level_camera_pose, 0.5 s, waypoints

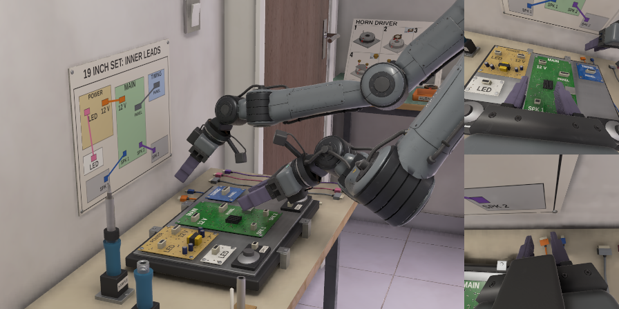R -119 572 1650, -59 80 13, 21 0 98, 36. L 39 529 1368, -79 53 31, 36 0 93, 54. Base. Camera 645, 0 30 95, 100 0 0
R470643662441580513521500598036 L510632592421553531536500593054 B500500500

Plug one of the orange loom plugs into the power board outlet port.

R471657663440580507512500599036
